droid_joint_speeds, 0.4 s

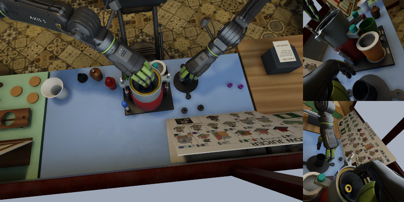R joints 117 38 -108 111 100 -41 23, 447 -20 1003, -3 12 -99, 61 79 8, 94, tips 15 -8 124, 21 101 126, 4 102 125, -12 101 122, -28 100 105. L joints 95 67 -106 116 100 -44 -22, 418 200 866, 0 0 -100, -44 90 0, 69, tips 14 -5 124, 23 -88 126, 6 -89 125, -10 -41 66, -21 -39 60. Torso joints 352. Base. Camera 722 1 1513, -29 2 -96, 13 99 -2

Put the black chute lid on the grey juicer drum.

[0.00, 0.00, 0.01, -0.01, 0.01, -0.01, -0.01, 0.02, 0.000, 0.000, 0.000, 0.000, 0.000, 0.000, 0.000, 0.000, 0.000, 0.000, 0.000, 0.000, 0.000, 0.000, 0.000, 0.00, 0.00, 0.00, 0.00, 0.00, 0.00, 0.00, 0.29, 0.000, 0.000, 0.000, 0.000, 0.000, 0.000, 0.000, 0.000, 0.000, 0.000, 0.000, 0.000, 0.000, 0.000, 0.000, 0.000, 0.000, 0.000, 0.000]
